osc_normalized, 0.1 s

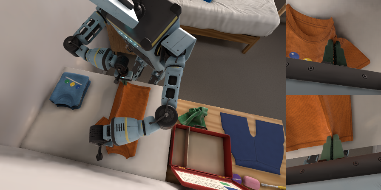R 255 58 45, 1 5 -100, 56 -83 -4, 3. L 595 296 60, 1 7 -100, 56 -83 -5, 4. Base. Camera 554 485 915, -34 -28 -90, -72 70 5

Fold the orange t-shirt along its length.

[-0.012, 0.012, 0.031, 0.020, 0.003, 0.013, 1.00, -0.022, 0.020, 0.047, 0.025, 0.003, 0.006, 0.97, 0.000, 0.000, 0.000]
